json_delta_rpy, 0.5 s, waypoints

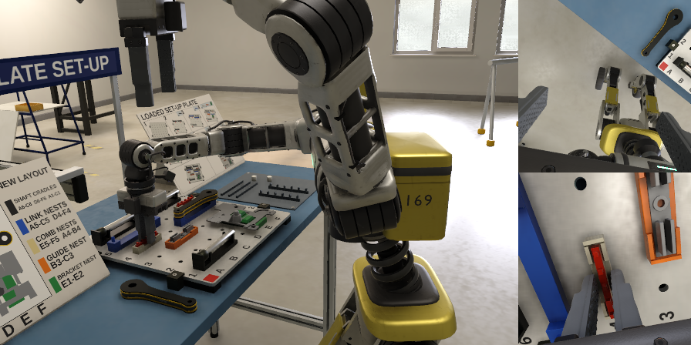R 505 -144 910, 0 0 -100, -92 40 0, 15. L 334 226 1313, 0 0 -100, 0 -100 0, 110. Base. Camera 150 864 1403, 7 -95 -31, -100 -6 -4

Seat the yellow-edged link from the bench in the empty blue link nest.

{"right": {"position": {"x": -4.5, "y": 13.5, "z": 25.1}, "rotation": {"roll": 0.0, "pitch": -0.1, "yaw": 6.1}, "grip": 0.30}}
